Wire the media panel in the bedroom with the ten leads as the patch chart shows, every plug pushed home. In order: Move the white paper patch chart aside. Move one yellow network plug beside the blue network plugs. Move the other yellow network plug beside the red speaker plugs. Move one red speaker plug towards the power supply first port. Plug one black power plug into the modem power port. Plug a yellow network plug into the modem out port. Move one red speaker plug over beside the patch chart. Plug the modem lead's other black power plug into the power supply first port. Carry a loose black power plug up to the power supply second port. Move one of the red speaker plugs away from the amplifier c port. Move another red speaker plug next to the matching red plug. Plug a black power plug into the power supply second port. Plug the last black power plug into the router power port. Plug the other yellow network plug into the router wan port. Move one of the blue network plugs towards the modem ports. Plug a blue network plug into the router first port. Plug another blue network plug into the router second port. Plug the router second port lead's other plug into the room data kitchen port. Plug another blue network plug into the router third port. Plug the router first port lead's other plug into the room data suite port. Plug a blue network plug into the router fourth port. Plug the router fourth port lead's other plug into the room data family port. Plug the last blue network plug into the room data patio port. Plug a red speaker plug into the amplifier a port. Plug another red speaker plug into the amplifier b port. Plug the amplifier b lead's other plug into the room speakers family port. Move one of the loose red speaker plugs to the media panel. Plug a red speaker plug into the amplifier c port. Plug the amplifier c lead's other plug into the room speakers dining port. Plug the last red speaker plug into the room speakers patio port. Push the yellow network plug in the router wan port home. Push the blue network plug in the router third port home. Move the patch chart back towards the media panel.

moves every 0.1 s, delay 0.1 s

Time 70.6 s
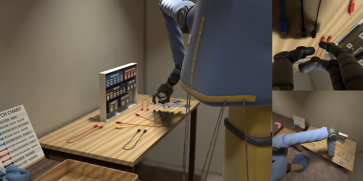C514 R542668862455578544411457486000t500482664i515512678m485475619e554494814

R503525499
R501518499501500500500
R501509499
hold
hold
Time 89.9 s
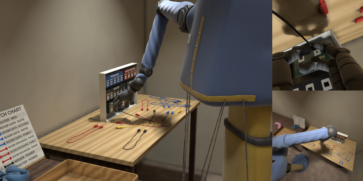C514 R465669815440575526431467435000t500471665i515498669m485475619e549500814

R496498503499503501500
R496498503499503500500
R496499502499502500500
R497500501
R497500500
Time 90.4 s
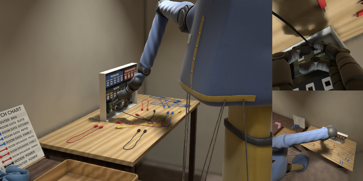C514 R462668817440576527428466439000t500471665i515498669m485475619e549500814

R497500501
R497499502500500499500
R497499502
R498499501501500502500
R499500501503500506500
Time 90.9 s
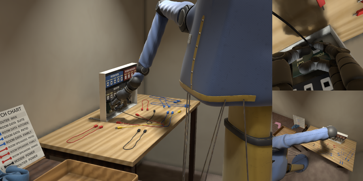C514 R461668817441576527428466439000t500471665i515498669m485475619e549500814

R500500501505500509500
R500500501505499509500
R500499501503499506500
R500499501
hold
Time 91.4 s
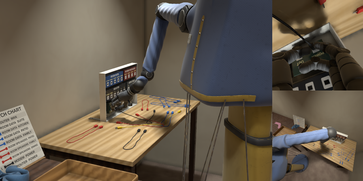C514 R461668817433568530433462437000t500471665i515498669m485475619e549505815

hold
R498499502
R496499502
R494499503
R493499504
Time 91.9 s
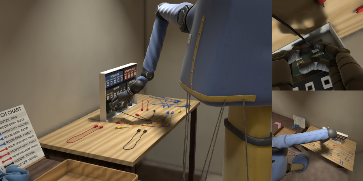C514 R461668817433568530433462437000t500471665i515498669m485475619e549505815

R493499504
R492499505
R491500505
R493500504501500501500
hold
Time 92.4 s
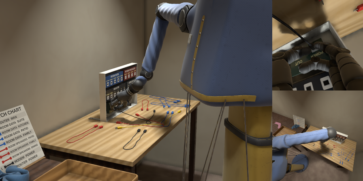C514 R460668818433568530433462437000t500471665i515498669m485475619e549505815

R493500504
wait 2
R496500503
R498500502
R500499501
R501499501
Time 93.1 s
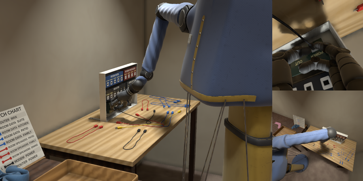C514 R460668818433568530433462437000t500471665i515498669m485475619e549505815

hold
hold
Rt500499500i500515509
Rt500499500i500521510
Rt500501500i500525510
Rt500501500i500515506
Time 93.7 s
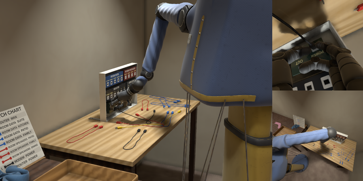C514 R460667818433567530433462437000t500471665i515509676m485475619e549505815

R500500499i500514506
Ri500511506
Ri500509505
Ri500507504
Ri500505503
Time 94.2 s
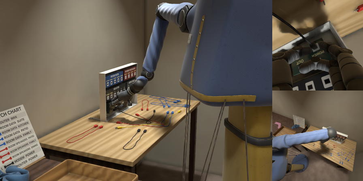C514 R460667818433567530433462436000t500471665i515511678m485475619e549505815

Ri500504502
Ri500503501
Ri500503500
R500500499i500503499
R511499495i500502498
R525497488
R542493480i500499499
R551488475i500499501
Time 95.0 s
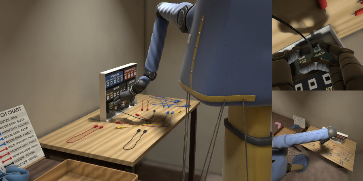C514 R469666814433567531433462436000t500472665i515513676m485475619e549503814

R555485473i500499502
R552485472500499501500i500500502
R539489470499492500500
R522496467497483499500
R502502468496477498500
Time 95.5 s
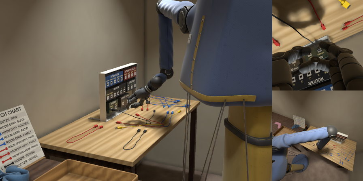C514 R491660798431569522440461430000t500472665i515512678m485475619e549497814

R489506470495474497500
R482507471495472496500
R481506472496471496500
R481506472496471495500
R481507472496472494500
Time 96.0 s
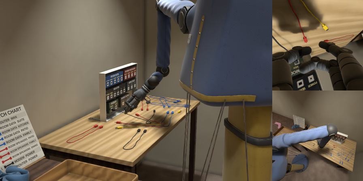C514 R483663783434573484476459412000t500472665i515512678m485475619e548494813

R480508471497472494500
R481511473498473494500
R486520480498480495500
R492528489499488497500
R498527495
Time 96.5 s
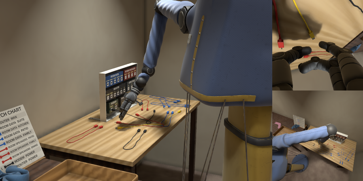C514 R475671771451577460506456410000t500472665i515512678m485475619e547497813

R501519498500498499500
R501509499
hold
hold
hold
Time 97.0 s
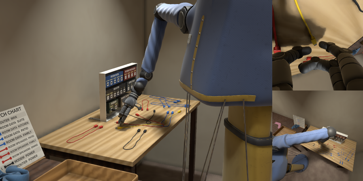C514 R474677770453577458508456410000t500472665i515512678m485475619e546506814

Rt500500504
hold
Rt500500504
Rt500500502
hold
Rt500500501
hold
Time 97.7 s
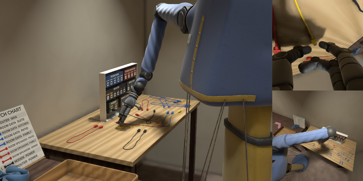C514 R474677770453578458508456410000t500471671i515512678m485475619e546506814

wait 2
R501505498
R500510496
R500513496
R500512498
R500510499
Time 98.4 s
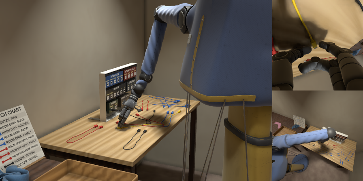C514 R474681769453577458508456411000t500471671i515512678m485475619e546509814

R500506498
R501504498t500500498
Rt500500496
Rt500497496
Rt500496496
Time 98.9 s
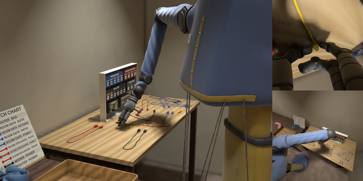C514 R474684769453578458508457410000t500474666i515512678m485475619e546512814

Rt500498499i500488492
Rt500497503i500480489
Rt500503505i500481489
Rt500505505i500483488
Rt500508503i500478485
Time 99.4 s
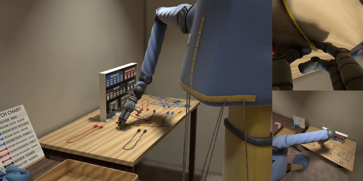C514 R474683770453578458508457410000t500472667i515501671m485475619e546512814

Rt500509501
Rt500510497
Rt500511494
Rt500507495
hold
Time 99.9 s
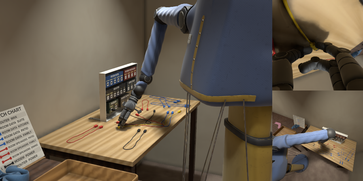C514 R474683770453578458508457410000t500474667i515501671m485475619e546512814

hold
hold
R501501499500500501500
hold
hold
R501488499
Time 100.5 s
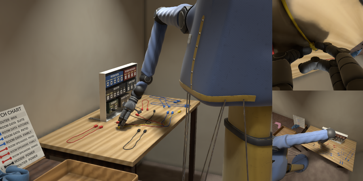C514 R474683769452577458508457410000t500473667i515500671m485475619e546512814

R501473500
R503457504500503500500
R508452511500507501500
R517463526501516502500e507461496
R525480541501524502500
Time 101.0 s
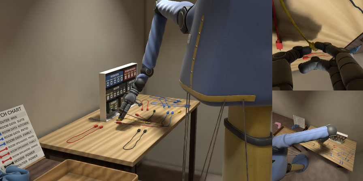C514 R476666773449577463502457410000t500472667i515499670m485475619e548492813

R529490549502529502500
R530493551502530502500
R530493549503530503500
R529492549504530502500
R526492550504531502500
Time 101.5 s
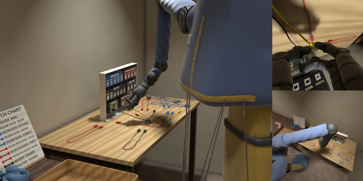C514 R490660799436577496458460418000t500472667i515499670m485475619e550486812

R518492550503529502500
R494493543503520501500
R468494536502510500500
R454502529501504500500
R455511524
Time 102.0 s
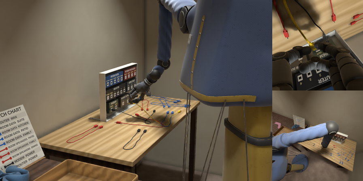C514 R487656823437575520433462436000t500472667i515499670m485475619e551483812

R467522515
R481527508
R492525504
R496517501
R499508499
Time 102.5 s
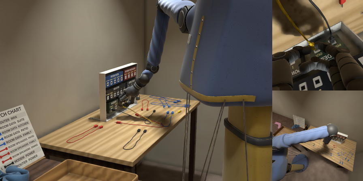C514 R474667829437575521433462437000t500472667i515499670m485475619e550496814

hold
hold
hold
R499500501502502499500
R496499503503503498500
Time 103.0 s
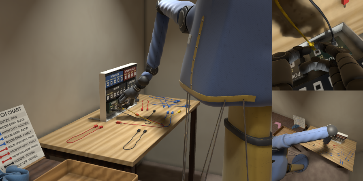C514 R473668829438575522433462437000t500472667i515499670m485475619e550496814

R495498502504503498500
R495498502504503498500
R496499501
R497500502
R498501501
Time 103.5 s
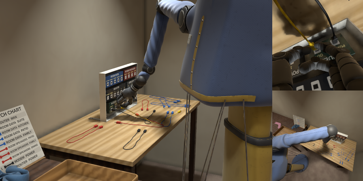C514 R470668831441576528429467438000t500472667i515499670m485475619e550496814

R498501501
R498500501
R498499501500501499500
hold
R499499500500500500500
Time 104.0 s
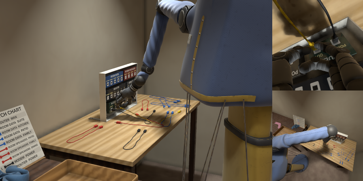C514 R469668832442576528428468439000t500472667i515499670m485475619e550496814

hold
R500500501
hold
R500499500500500500500
R500499500500500499500
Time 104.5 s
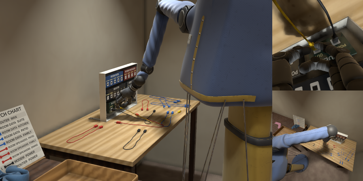C514 R469668832442576528428468439000t500472667i515499670m485475619e550496814

R499499501
R498499501
R499499501502500503500
R500499501503500507500
R500500500504500509500
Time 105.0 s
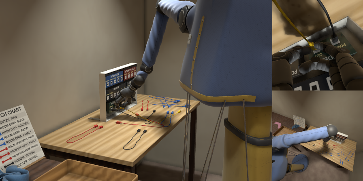C514 R469668832441575529428468438000t500471667i515499670m485475619e550498814

R501500500504500508500
R501500500503500505500
R500499500502500503500
R500499500
hold
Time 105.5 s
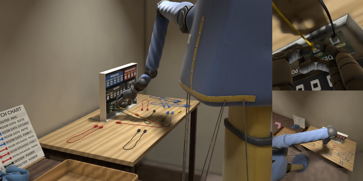C514 R469668832435569532431464437000t500471667i515499670m485475619e549501814

Rt500509502
Rt500518500
hold
hold
Ri500478484
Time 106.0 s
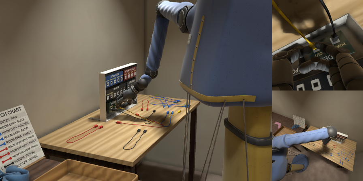C514 R469668832434568532431464437000t500474671i515501672m485475619e549501814

Ri500477484
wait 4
R496500501
R493500502
R491499502
R491500503
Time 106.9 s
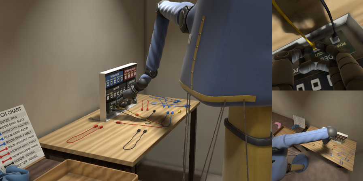C514 R468667832435568532431464437000t500474672i515501671m485475619e549501814

R491500503
R490500504
hold
hold
hold
R496500501
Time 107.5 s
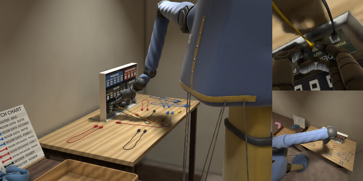C514 R467667833435569532431464437000t500473672i515500670m485475619e549502814

R498500501
R499500500
R500500500
hold
hold
Rt500486502i500515508
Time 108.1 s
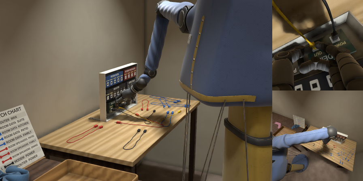C514 R467667833434568532432464437000t500473672i515501671m485475619e549501814

Rt500486498i500521509
Rt500485496i500526509
Rt500499496i500517506
R499499498t500507500
Rt500509502i500510505
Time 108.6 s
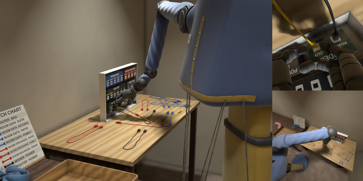C514 R468668833434568532432464436010t500461669i515514677m485475619e549502814

Ri500507505
Rt500502502i500505505
Ri500504504
Ri500504503
Ri500506501
Ri500507500
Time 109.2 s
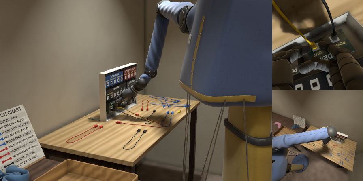C514 R468667832434568532432464436002t500468672i515511679m485475619e549501814

R500500500i500508499
R511499495i500508499
R524497488i500508500
R540493480t500501499i500501500
R549488476t500502499i500496501
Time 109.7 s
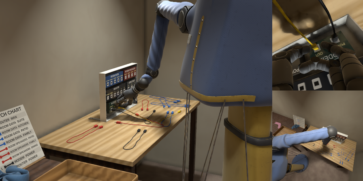C514 R474667830434568532432464436006t500468672i515519677m485475619e549499814

R553486474t500502499i500494501
R552486475499501500500t500502499
R551488485497503500500i500497500
R549493499494507499500
R545500519489513498500
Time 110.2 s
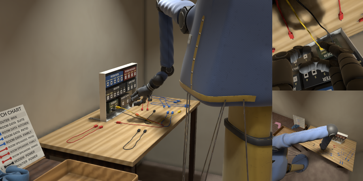C514 R498660820436569532430463439001t500471671i515513678m485475619e549493813

R537507534486517498500
R516520536489514498500
R494533529493508499500
R482536520497503499500
R481530513
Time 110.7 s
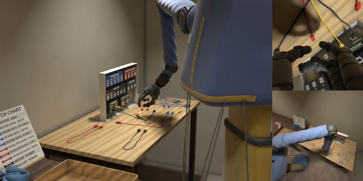C514 R510667834444577532418456462000t500471671i515513678m485475619e549493813

R486520507
R491512504
R496506501
R499502500
hold
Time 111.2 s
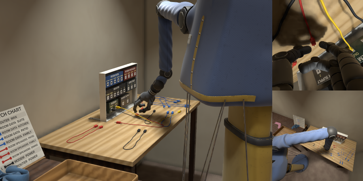C514 R503678838445577532418456463000t500471671i515513678m485475619e549501814

hold
R500504499500503500500
R499508500500506500500
R499510499500505500500
R500510500500503500500
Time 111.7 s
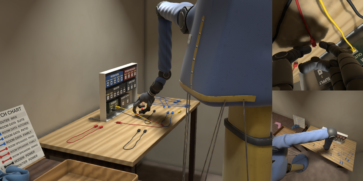C514 R503680839447577535416456468000t500471671i515513678m485475619e549504815

R501508499500502500500
R501505499
Rt500501498
Rt500501496
Rt500498496
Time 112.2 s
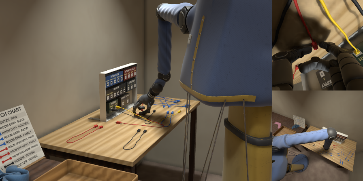C514 R503683839448577535415457470000t500473669i515513678m485475619e549506815

Rt500501496
R501500500t500500501
R501500500t500500503
R501500500t500499504
Rt500499503
Rt500500501
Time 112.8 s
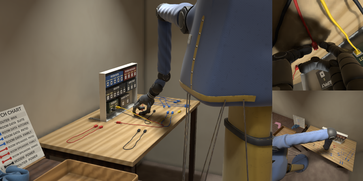C514 R503683839448577535415457470000t500473669i515513678m485475619e549506815

Rt500502498
Rt500502496
Rt500502496
Rt500499501
Rt500497503
Rt500497504
R500500499t500498503
Rt500499501
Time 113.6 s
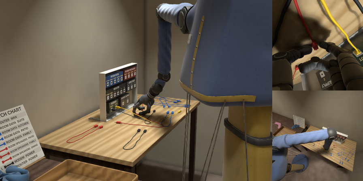C514 R503683839447577535415456470000t500473668i515513678m485475619e549506815

Rt500500498
Rt500502496
R501501499t500500496
R501501499500499501500t500500499
R502501499t500498503
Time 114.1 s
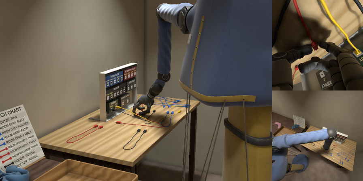C514 R502683839447577535415456469000t500474665i515513678m485475619e549507815

R501501499t500498504
Rt500499504
Rt500499502
Rt500499500
R500502499t500500498
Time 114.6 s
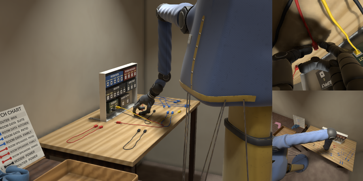C514 R503683839447577535416456469000t500474668i515513678m485475619e549507815

Rt500500496
Rt500499496
Rt500499496
Rt500499499
Rt500499504
